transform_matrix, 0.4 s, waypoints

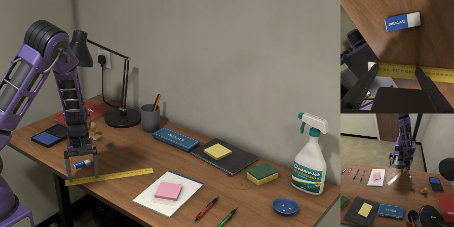R 384 54 15, 0 0 -100, 81 -59 0, 80. Camera -397 -1036 912, 67 59 -45, 65 -76 -2
matrix: 0.587 0.809 0.003 0.384 0.809 -0.587 0.004 0.054 0.005 0.001 -1.000 0.015; gripper: 0.080

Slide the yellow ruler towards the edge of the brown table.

matrix: 0.587 0.806 0.070 0.379 0.810 -0.585 -0.053 0.054 -0.002 0.088 -0.996 0.026; gripper: 0.040
